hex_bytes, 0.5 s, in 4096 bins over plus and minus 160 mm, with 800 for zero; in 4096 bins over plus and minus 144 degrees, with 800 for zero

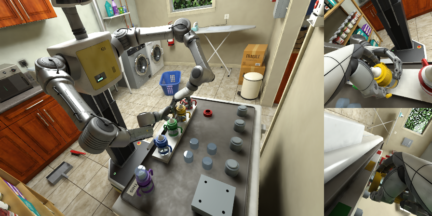R 21 607 692, 94 30 -17, 18 0 98, 50, tips 13 18 134, 25 84 135, 7 84 136, -11 84 131. L 32 538 691, 0 100 1, 100 -1 9, 67, tips 12 -9 133, 25 -92 135, 6 -92 135, -12 -92 131. Base. Camera 658, -10 60 80, 99 16 0

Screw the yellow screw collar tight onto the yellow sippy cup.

800809802800800800A9A8008008008008008008008008008008008008127F18077FE8054A05A0800800800800800800800800800800800800800800800
